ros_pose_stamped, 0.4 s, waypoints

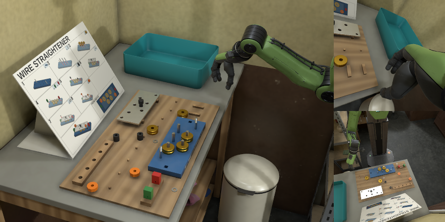R 460 -319 127, 0 0 -100, 76 -64 0, 45, tips 14 17 124, 24 77 126, 7 76 125, -10 41 66. Base. Camera 200 882 808, 30 -78 -55, -93 -37 2
pose: {position: {x: 0.4603, y: -0.3185, z: 0.1268}, orientation: {x: 0.907, y: 0.422, z: 0.002, w: 0.001}}
gripper: {position: 0.0447}
thumb: {thumb_x: 0.0144, thumb_y: 0.0171, thumb_z: 0.1241}
index: {index_x: 0.0240, index_y: 0.0770, index_z: 0.1256}
middle: {middle_x: 0.0065, middle_y: 0.0764, middle_z: 0.1255}
ring: {ring_x: -0.0099, ring_y: 0.0406, ring_z: 0.0656}
base: {forward: 0.0000, left: 0.0000, turn_left: 0.000}

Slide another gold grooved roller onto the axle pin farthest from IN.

pose: {position: {x: 0.5694, y: -0.2352, z: 0.0359}, orientation: {x: 0.786, y: 0.618, z: 0.001, w: 0.002}}
gripper: {position: 0.0445}
thumb: {thumb_x: 0.0145, thumb_y: 0.0179, thumb_z: 0.1242}
index: {index_x: 0.0240, index_y: 0.0771, index_z: 0.1255}
ring: {ring_x: -0.0099, ring_y: 0.0407, ring_z: 0.0649}
